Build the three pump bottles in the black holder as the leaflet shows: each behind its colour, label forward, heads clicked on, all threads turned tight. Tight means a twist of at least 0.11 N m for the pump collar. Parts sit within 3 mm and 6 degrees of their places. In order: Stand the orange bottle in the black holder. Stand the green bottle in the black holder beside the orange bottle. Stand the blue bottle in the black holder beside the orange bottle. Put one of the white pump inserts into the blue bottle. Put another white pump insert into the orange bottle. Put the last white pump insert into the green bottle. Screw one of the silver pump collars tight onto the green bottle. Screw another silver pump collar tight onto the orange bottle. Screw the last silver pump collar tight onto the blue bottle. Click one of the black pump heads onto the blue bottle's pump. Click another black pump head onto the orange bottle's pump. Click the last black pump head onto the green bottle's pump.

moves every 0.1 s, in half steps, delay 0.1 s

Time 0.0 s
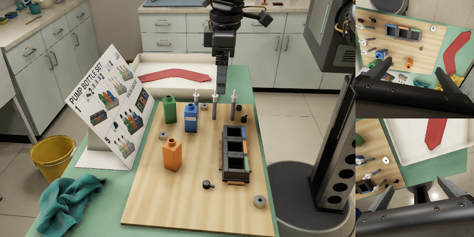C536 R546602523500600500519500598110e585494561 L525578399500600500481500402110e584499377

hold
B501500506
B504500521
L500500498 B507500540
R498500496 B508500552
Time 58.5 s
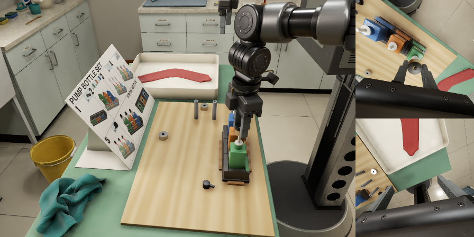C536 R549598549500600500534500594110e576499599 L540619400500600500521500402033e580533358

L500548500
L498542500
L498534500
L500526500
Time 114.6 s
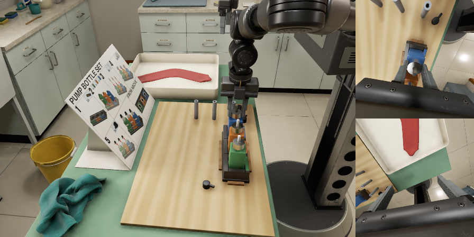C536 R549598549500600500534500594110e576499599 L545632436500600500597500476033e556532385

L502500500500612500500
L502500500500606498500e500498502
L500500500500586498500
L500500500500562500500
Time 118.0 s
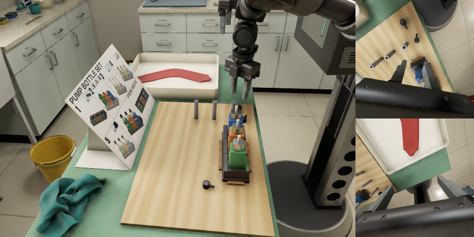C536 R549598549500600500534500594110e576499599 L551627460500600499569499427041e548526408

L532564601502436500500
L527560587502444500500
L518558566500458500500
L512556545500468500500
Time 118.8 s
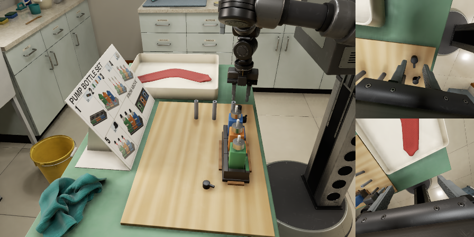C536 R549598549500600500534500594110e576499599 L559649486500600499597500477041e540546439

L500500500500500500500
hold
hold
L500500500
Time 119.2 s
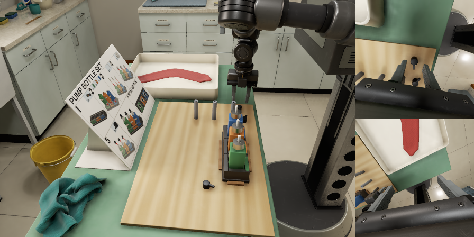C536 R549598549500600500534500594110e576499599 L559650486500600500597500477041e540547439

L500504500
L498522498
L498542498
L498546498
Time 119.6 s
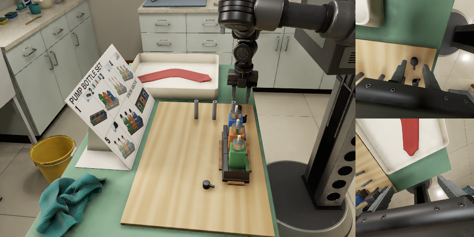C536 R550598549500600500534500594110e576499599 L559652486500600500597500477041e540548439

L500538500
L500520500
hold
hold
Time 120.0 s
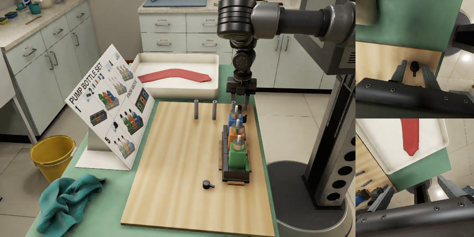C536 R549598549500600500534500594110e576499599 L558659486500600500597500477041e539555440

L502500500500498500460
hold
hold
hold
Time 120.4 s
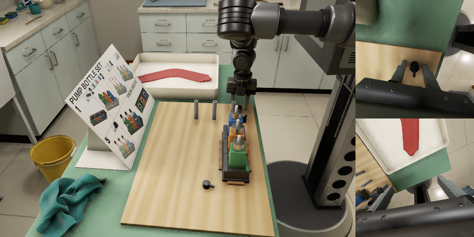C536 R549598549500600500534500594110e576499599 L558659486500600500598500478041e539555440

hold
hold
hold
hold
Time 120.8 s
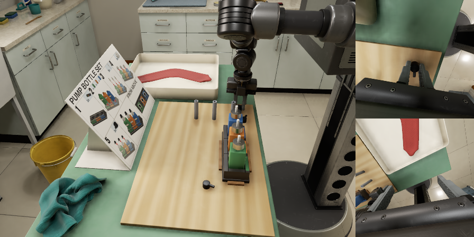C536 R549598549500600500534500594110e576499599 L558659486500600500598500478021e539555440

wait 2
L498472498e502468498
L499442494500496500500
L495406484500484500500
L493390465500470500500
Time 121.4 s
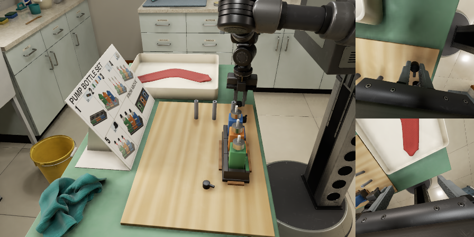C536 R549598549500600500534500594110e576499599 L558652485500600500598500480021e539549439

L483386440500450500500
L477402418500432498500
L471422397500414498500e533434376
L467438387500404500500
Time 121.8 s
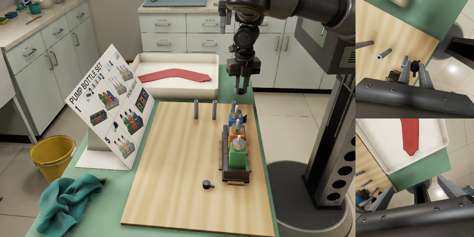C536 R550598549500600500534500594110e576499599 L555632473500600500599500516021e543533425

L468450385498402500500
L469456389498404500500
L474464401498416500500
L477468414500426500500
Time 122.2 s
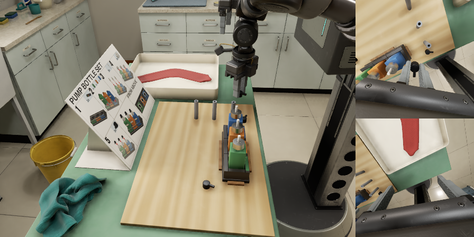C536 R550598549500600500534500594110e576499599 L549622452500600500569500572021e551525400

L480474430500440500500e542488433
L485484445500452500500e532492451
L489498463498468500500
L494510477498480500500
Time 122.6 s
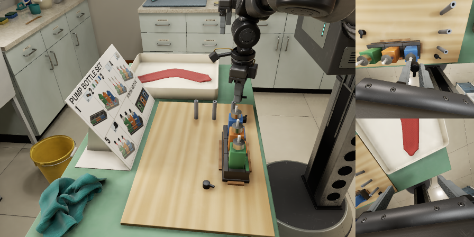C536 R550597549500600500534500594110e576499599 L545618438500600500537500593021e559523385

hold
L498506498500498500500
hold
hold
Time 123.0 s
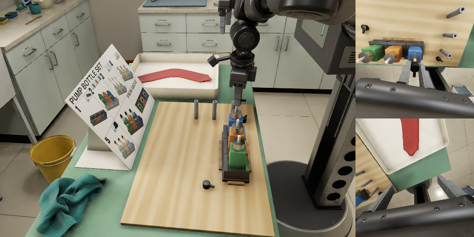C536 R549598549500600500534500594110e576499599 L545619436500600500531500595021e560525383

hold
L502508500
L502518502
L500524502
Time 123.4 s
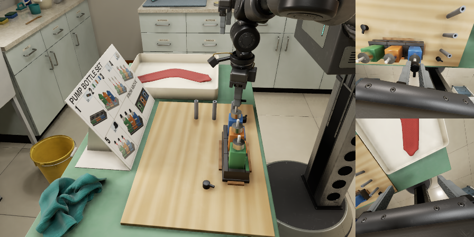C536 R550598549500600500534500594110e576499599 L545620436500600500531500595021e560525383

L500522500
L500522500
L502524500
L502522500
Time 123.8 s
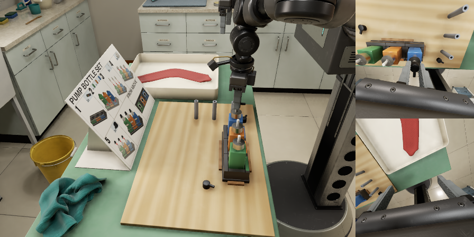C536 R550598549500600500534500594110e576499599 L544623437499600500531500595021e558527383

hold
hold
L502518498
L502520498
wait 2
L502514500
L502506500
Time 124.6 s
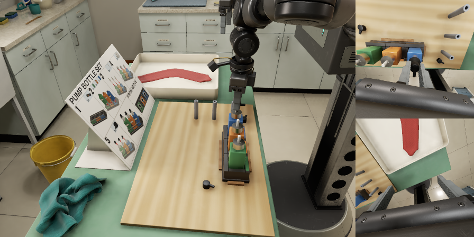C536 R550598549500600500534500594110e576499599 L544624437499600500531500595021e558528383

L502502500
L502500500500500498511
hold
hold
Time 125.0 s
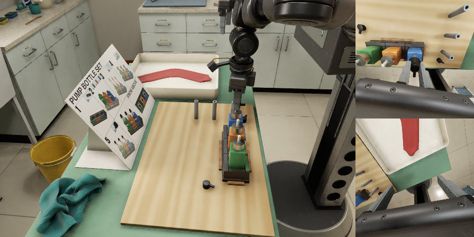C536 R549598549500600500534500594110e576499599 L544624437500600500531500595026e558528383

hold
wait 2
L500474500
L504450504500494500500
L519448534500470502500e508456523
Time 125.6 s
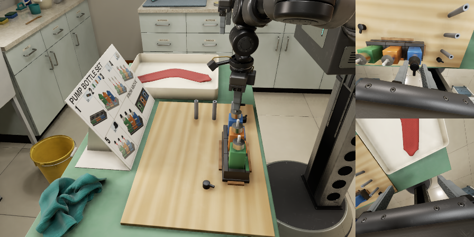C536 R549598549500600500534500594110e576499599 L544621437500600500531500595032e558527383

L537474565500442500500e485466555
L549510590500420500500e460488587
L550542599500412500500e445514604
L548572592500418500500e437542609
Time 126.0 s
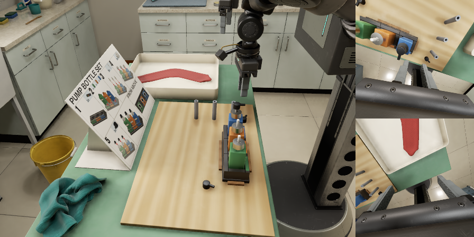C536 R550597549500600500534500594110e576499599 L552618449500600500492500600032e557521392

L542588578500428498500e441562605
L531596557502446498500e451576586
L523598538502462500500
L514590523502478500500
